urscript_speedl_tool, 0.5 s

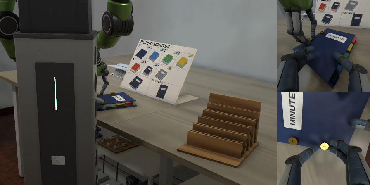R -192 523 1788, -3 100 -3, -74 -4 -67, 27, tips 0 -22 145, 12 22 146, -12 22 147. L -182 523 1681, 39 37 84, 87 15 -47, 50, tips 0 34 145, 12 -33 147, -12 -33 147. Base. Camera 565, 1 28 96, 100 -2 0

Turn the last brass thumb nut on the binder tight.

speedl(in_tool([0.001, 0.001, -0.001, 0.00, 0.00, -0.01]), a=5) # right
rq_move(215) # right
set_thumb([0.000, 0.008, -0.001]) # right
set_index([0.000, -0.003, 0.000]) # right
set_middle([0.000, -0.005, -0.002]) # right
speedl(in_tool([0.000, 0.001, -0.001, 0.00, 0.00, 0.00]), a=5) # left
rq_move(149) # left
set_thumb([0.000, 0.000, 0.000]) # left
set_index([0.000, 0.000, 0.000]) # left
set_middle([0.000, 0.000, 0.000]) # left
set_base([0.000, 0.000, 0.000])
